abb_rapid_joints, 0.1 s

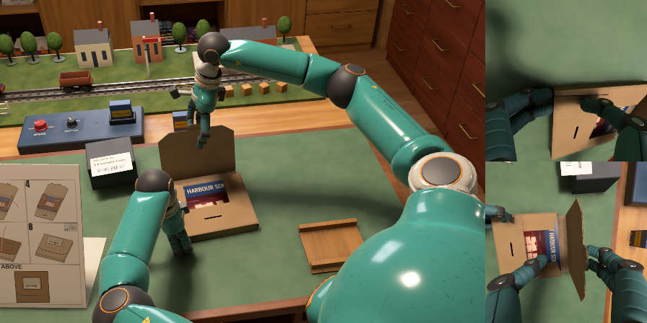R joints 99 63 -57 68 -92 90 -110, 653 -293 160, 18 10 -98, 73 -68 7, 57, tips 0 -37 145, 12 37 147, -12 37 147. L joints 99 23 -69 65 -98 69 21, 573 -108 15, 8 -33 -94, 75 -60 27, 36, tips 0 27 127, 12 -26 130, -12 -26 130. Torso joints 413. Base. Camera 7 483 920, 42 -64 -65, -83 -55 0
T_ROB_R: MoveAbsJ [99.4,63.1,-57.3,68.3,-92.5,89.6,-110.1], vmax, fine, tool0;
T_ROB_R: g_MoveTo 57.0;
T_ROB_R: Set_thumb [0.0,-37.2,145.3];
T_ROB_R: Set_index [11.5,36.9,146.8];
T_ROB_R: Set_middle [-11.5,36.8,146.9];
T_ROB_L: MoveAbsJ [99.5,22.5,-68.6,65.4,-97.8,69.4,21.4], vmax, fine, tool0;
T_ROB_L: g_MoveTo 36.0;
T_ROB_L: Set_thumb [0.0,27.3,127.1];
T_ROB_L: Set_index [11.5,-26.0,130.3];
T_ROB_L: Set_middle [-11.5,-25.6,130.2];
Set_torso [413.3];
Set_base [0.0,0.0,0.0];

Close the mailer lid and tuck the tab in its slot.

T_ROB_R: MoveAbsJ [99.2,63.7,-57.5,71.1,-93.6,89.1,-107.7], vmax, fine, tool0;
T_ROB_R: g_MoveTo 52.2;
T_ROB_R: Set_thumb [0.0,-34.2,145.3];
T_ROB_R: Set_index [11.5,34.9,146.8];
T_ROB_R: Set_middle [-11.5,34.8,147.0];
T_ROB_L: MoveAbsJ [99.2,21.9,-68.8,64.2,-97.5,69.4,20.8], vmax, fine, tool0;
T_ROB_L: g_MoveTo 21.1;
T_ROB_L: Set_thumb [0.0,26.2,128.3];
T_ROB_L: Set_index [11.5,-24.0,130.2];
T_ROB_L: Set_middle [-11.5,-22.6,129.2];
